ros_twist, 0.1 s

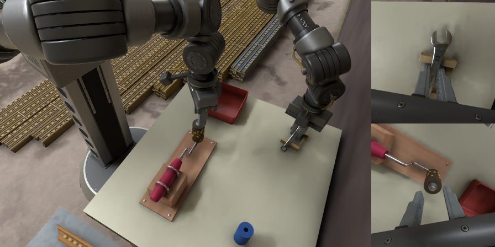R 447 27 148, 0 0 -100, -80 60 0, 34. L 666 259 18, 0 0 -100, 100 -3 0, 12. Base. Camera 704 -339 682, -40 47 -79, 77 64 0

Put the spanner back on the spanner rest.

right_twist: {linear: {x: -0.001, y: -0.008, z: -0.048}, angular: {x: 0.00, y: 0.00, z: 0.09}}
right_gripper: {position: 0.020}
left_twist: {linear: {x: 0.001, y: 0.002, z: -0.003}, angular: {x: 0.00, y: 0.00, z: 0.00}}
left_gripper: {position: 0.024}
cmd_vel: {linear: {x: 0.000, y: 0.000}, angular: {z: 0.00}}
